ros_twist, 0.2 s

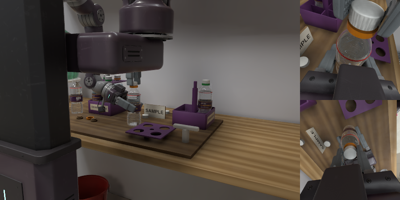R 370 35 194, 0 0 -100, -98 18 0, 32. L 371 26 92, 12 -90 -42, -99 -13 1, 59. Base. Camera -447 -482 315, 86 47 -20, 48 -88 0

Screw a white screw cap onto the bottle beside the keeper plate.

right_twist: {linear: {x: -0.002, y: 0.001, z: 0.000}, angular: {x: 0.01, y: -0.01, z: 0.08}}
right_gripper: {position: 0.044}
left_twist: {linear: {x: 0.000, y: 0.000, z: 0.000}, angular: {x: 0.00, y: 0.00, z: 0.00}}
left_gripper: {position: 0.057}
cmd_vel: {linear: {x: 0.000, y: 0.000}, angular: {z: 0.00}}
